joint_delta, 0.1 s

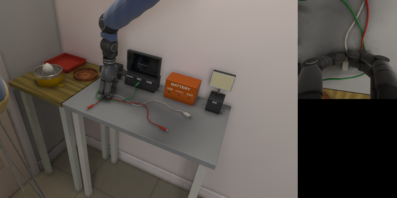R joints 89 2 -127 94 -53 -3 -24, 644 121 802, 0 1 -100, -90 -43 0, 5, tips 0 -16 158, 15 10 160, -15 14 160. Torso joints 841. Base. Camera 79 -598 1415, 64 52 -57, 67 -74 8

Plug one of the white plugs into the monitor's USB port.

R499500499499500500500501t500498500i500496500m500501500
